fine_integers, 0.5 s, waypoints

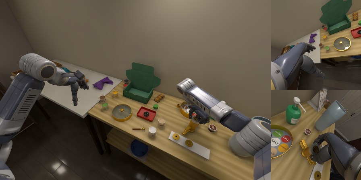R 559 -305 838, 1 1 -100, -37 -93 -2, 39, tips 15 19 124, 25 72 125, 6 73 125, -10 42 56, -22 42 51. L 517 308 1016, 0 0 -100, -100 0 0, 96, tips 15 12 123, 21 -106 124, 4 -106 125, -13 -107 122, -28 -104 102. Base. Camera 118 9 1388, 78 7 -63, 9 -100 0
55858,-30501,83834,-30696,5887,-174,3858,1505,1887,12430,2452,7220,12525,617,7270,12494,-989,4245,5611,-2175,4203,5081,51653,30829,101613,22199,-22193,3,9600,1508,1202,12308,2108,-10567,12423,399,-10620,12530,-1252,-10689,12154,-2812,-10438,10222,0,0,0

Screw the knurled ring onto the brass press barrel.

55841,-30507,83253,-28433,13122,-88,2358,2005,5387,11330,2202,5607,12141,586,5664,12015,-1001,4270,5605,-2111,4136,5139,51723,30730,101588,22200,-22198,-6,9600,1508,1202,12308,2108,-10567,12423,400,-10620,12530,-1252,-10689,12154,-2812,-10437,10222,-1,8,2
